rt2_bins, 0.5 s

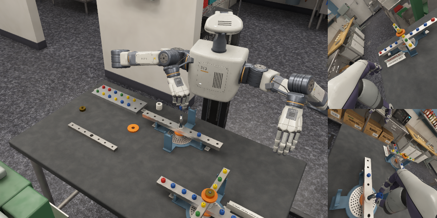R 462 -42 173, 1 1 -100, 63 77 1, 5, tips 15 33 124, 15 61 125, 7 45 65, -10 43 57, -22 41 52. L 557 383 213, 0 0 -100, -100 0 0, 96, tips 15 12 123, 21 -106 124, 4 -106 125, -13 -107 122, -28 -104 102. Base. Camera 1465 308 971, -73 -32 -61, -41 91 2

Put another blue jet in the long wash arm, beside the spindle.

0 145 169 71 128 128 128 255 128 128 128 128 128 128 128 128 128 128 128 128 128 128 128 128 128 128 128 128 128 0 128 128 128 128 128 128 128 128 128 128 128 128 128 128 128 128 128 128
